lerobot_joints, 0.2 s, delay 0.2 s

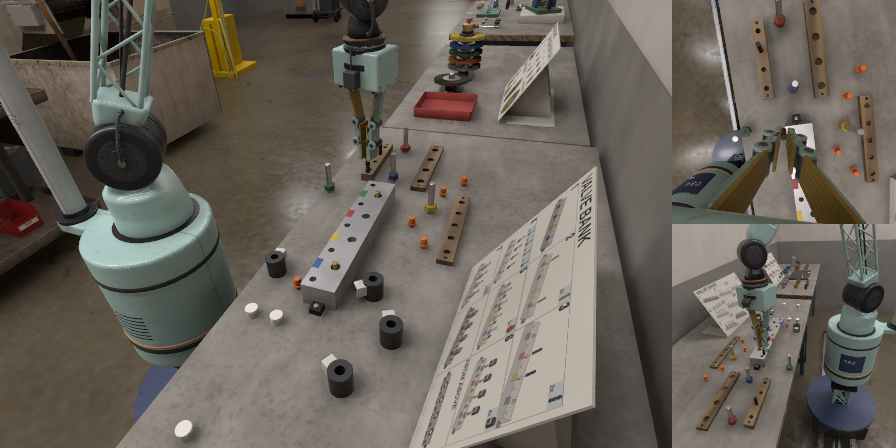R joints 53 17 131 3 31 -40, 356 -409 139, 3 1 -100, -26 -97 -2, 11. Torso joints 37. Base. Camera -501 -730 582, 73 36 -59, 40 -92 -7
{"j1.pos": 52.6, "j2.pos": 17.0, "j3.pos": 131.2, "j4.pos": 3.4, "j5.pos": 31.2, "j6.pos": -40.4, "grip.pos": 6, "t1.pos": 37.2, "forward.pos": 0.0, "left.pos": 0.0, "turn_left.pos": 0.0}

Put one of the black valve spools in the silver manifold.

{"j1.pos": 63.7, "j2.pos": 15.8, "j3.pos": 133.9, "j4.pos": 0.2, "j5.pos": 30.3, "j6.pos": -48.7, "grip.pos": 0, "t1.pos": 37.2, "forward.pos": 0.2, "left.pos": 0.0, "turn_left.pos": 0.0}
